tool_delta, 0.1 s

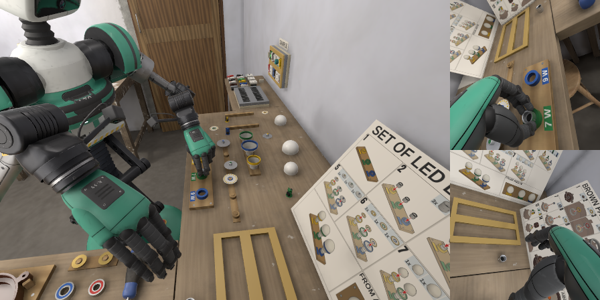R -149 317 202, 0 100 0, 89 0 -46, 96, tips 15 -12 123, 21 106 124, 4 106 125, -13 107 122, -28 104 102. L -105 458 535, 3 100 0, -49 1 87, 16, tips 15 -31 124, 24 -60 125, 6 -62 126, -10 -43 56, -22 -41 51. Base. Camera 1297, -3 58 81, 100 6 0

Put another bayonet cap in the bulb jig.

R500500500 L500500500500500500502t500502500i500498500m500499500r500500500l501501500
